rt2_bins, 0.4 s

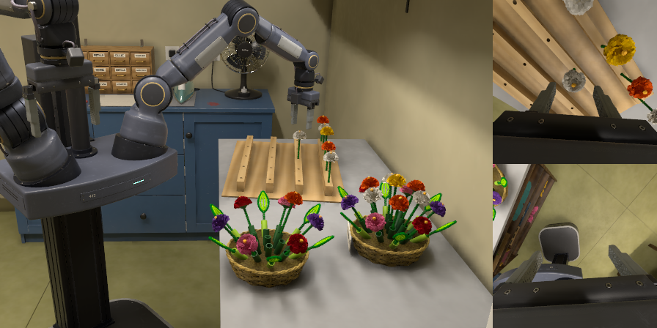R 390 -215 1204, 0 0 -100, 0 -100 0, 110. L 214 707 976, 0 0 -100, 100 -6 0, 62. Base. Camera 1312 -613 1512, -67 64 -38, 69 73 2

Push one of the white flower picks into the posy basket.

0 128 128 128 128 128 128 0 127 125 112 128 128 130 112 128 128 128
